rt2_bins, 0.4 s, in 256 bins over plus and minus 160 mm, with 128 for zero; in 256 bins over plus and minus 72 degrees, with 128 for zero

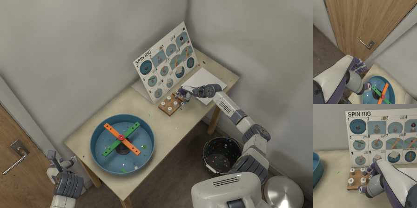R 581 -489 85, 20 57 -80, 94 -35 -1, 21, tips 15 22 124, 15 72 125, 6 44 74, -10 40 66, -21 40 60. L 589 174 443, 38 -67 -64, -56 -71 42, 40, tips 15 -19 124, 21 -74 125, 4 -75 125, -12 -75 122, -28 -77 109. Camera 88 241 1470, 35 -39 -85, -74 -67 0

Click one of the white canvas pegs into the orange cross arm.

0 139 129 117 128 127 128 200 128 128 128 128 128 128 128 128 128 128 128 128 128 128 128 128 128 128 128 128 128 148 128 128 128 128 128 128 128 128 128 128 128 128 128 128 128
